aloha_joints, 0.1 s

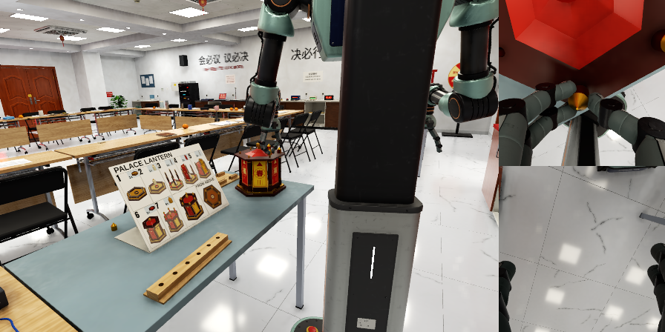R joints 7 14 94 15 -100 -89, 453 -320 969, 0 0 -100, 0 100 0, 126, tips 0 -75 146, 12 74 147, -12 74 147. L joints 0 14 101 12 -103 122, 411 314 967, -4 4 -100, 50 -86 -5, 8, tips 0 13 144, 12 -13 146, -12 -12 146. Torso joints 932. Base. Camera -810 184 1249, 94 18 -28, 17 -98 -3
[0.006, 0.237, 1.763, 0.206, -1.800, 2.133, 0.07, 0.000, 0.013, 0.144, 0.012, -0.013, 0.146, -0.012, -0.012, 0.146, 0.116, 0.253, 1.636, 0.256, -1.750, -1.554, 1.00, 0.000, -0.075, 0.146, 0.012, 0.074, 0.147, -0.012, 0.074, 0.147, 0.932, 0.000, 0.000, 0.000]

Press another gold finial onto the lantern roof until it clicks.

[0.005, 0.231, 1.747, 0.198, -1.782, 2.129, 0.00, 0.000, -0.007, 0.134, 0.012, 0.005, 0.138, -0.012, 0.003, 0.139, 0.116, 0.252, 1.636, 0.255, -1.750, -1.554, 1.00, 0.000, -0.075, 0.146, 0.012, 0.074, 0.147, -0.012, 0.074, 0.147, 0.932, 0.000, 0.000, 0.000]
